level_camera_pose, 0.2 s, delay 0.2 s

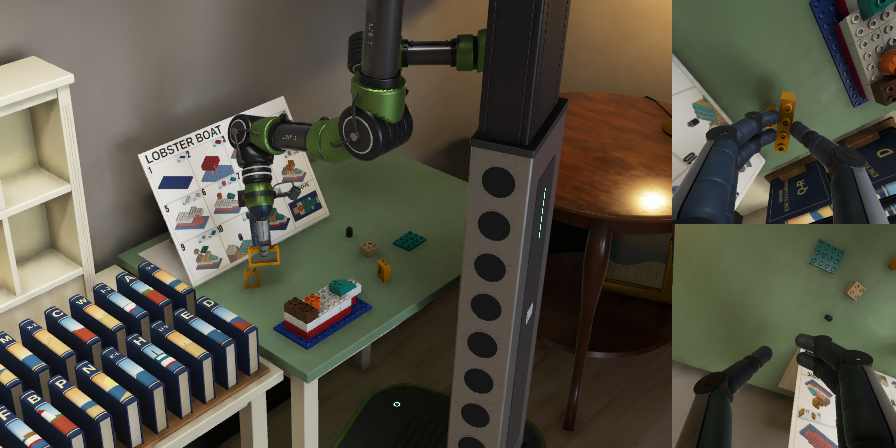R 85 1021 2103, 0 100 0, -26 0 -97, 25, tips 0 -22 145, 12 21 147, -12 21 147. L -144 1115 1771, 3 100 1, 17 1 -99, 11, tips 0 14 145, 12 -13 147, -12 -14 147. Base. Camera 1967, 0 51 86, 100 -1 0
R521755776500600500474500403025t500500500i500500500m500500500 L464779693503600501517501401011t500500500i500500500m500500500 B500500500

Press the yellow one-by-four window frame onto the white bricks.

R521755776500600500474500403026t500499500i500501500m500501500 L484775682501600501467502406000t500492497i500508497m500507497
